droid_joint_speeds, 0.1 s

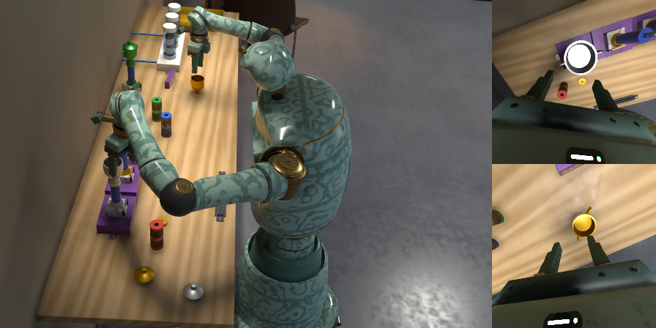R joints 118 96 -95 93 -133 123 -28, 380 -600 137, 0 0 -100, -31 -95 -1, 50. L joints 113 36 -76 95 141 -128 -104, 545 163 244, 12 -6 -99, -51 -86 -1, 74. Torso joints 226. Base. Camera 289 1363 1259, -6 -77 -63, -100 0 9

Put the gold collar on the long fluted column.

[0.00, 0.00, 0.00, 0.01, -0.01, 0.01, 0.01, 0.55, -0.11, 0.55, -0.10, 1.23, -0.80, 0.63, 1.35, 0.32, 0.000, 0.000, 0.000, 0.00]
